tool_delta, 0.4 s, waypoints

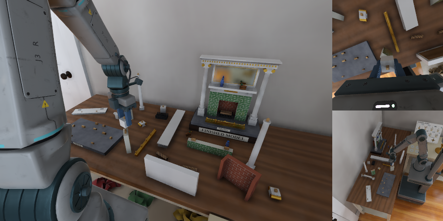R -171 370 529, 0 100 -1, 77 -1 -64, 34. Base. Camera 525, -1 52 85, 100 2 0

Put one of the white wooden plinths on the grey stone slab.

R480411538500500478466 B500500500
